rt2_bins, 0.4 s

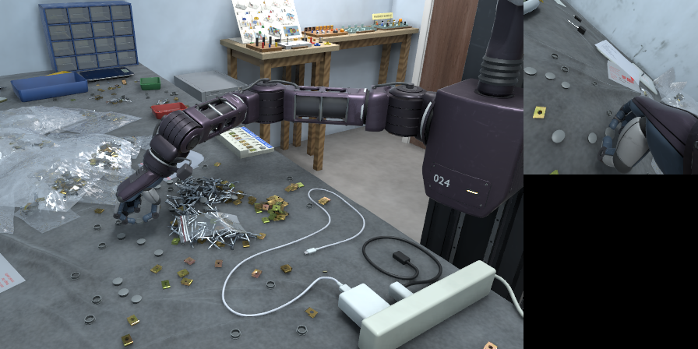R 611 -387 43, 0 0 -100, 92 -40 0, 6, tips 15 25 90, 15 51 92, 6 37 57, -8 35 50, -18 34 46. Base. Camera 899 302 512, -59 -67 -45, -75 66 1

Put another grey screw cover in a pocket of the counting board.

0 63 86 128 128 127 130 247 128 128 128 128 128 128 128 128 128 128 128 129 128 128 128 128 128 128
